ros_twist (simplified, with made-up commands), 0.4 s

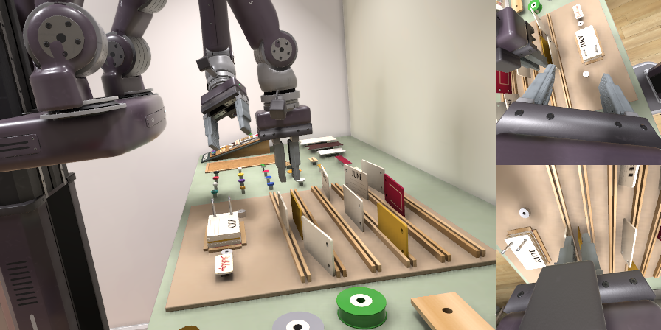R 388 -139 97, 1 0 -100, 100 -4 1, 14. L 288 -40 169, -1 -71 -71, -84 39 -38, 70. Base. Camera 275 -832 292, 5 97 -23, 99 -9 -12

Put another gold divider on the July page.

right_twist: {linear: {x: -0.004, y: -0.021, z: -0.004}, angular: {x: 0.00, y: 0.00, z: 0.00}}
right_gripper: {position: 0.014}
left_twist: {linear: {x: 0.000, y: 0.000, z: 0.000}, angular: {x: 0.00, y: 0.00, z: 0.00}}
left_gripper: {position: 0.070}
cmd_vel: {linear: {x: 0.000, y: 0.000}, angular: {z: 0.000}}
